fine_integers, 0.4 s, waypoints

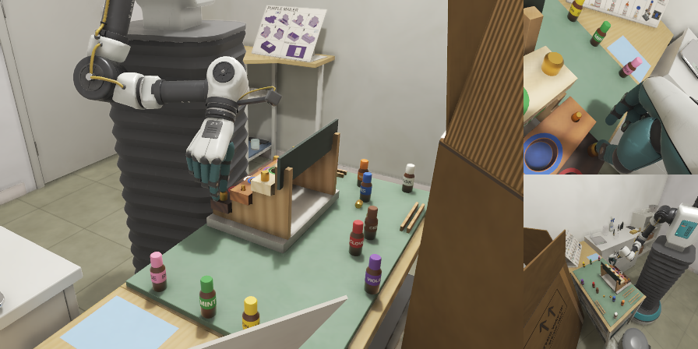R 264 -422 103, 2 1 -100, -2 -100 -1, 10, tips 14 30 124, 15 66 125, 6 43 74, -10 40 66, -21 39 59. Base. Camera 577 -1140 513, -27 86 -43, 95 30 0
26440,-42216,10324,-31333,341,-315,1007,1399,2975,12358,1492,6639,12549,642,4326,7373,-969,3999,6577,-2105,3910,5944,0,0,0

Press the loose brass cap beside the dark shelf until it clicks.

26066,-42485,8648,-31399,421,-37,1633,1553,2375,12559,1562,6521,12541,631,4347,7319,-981,4067,6512,-2162,3925,5982,3,-7,1
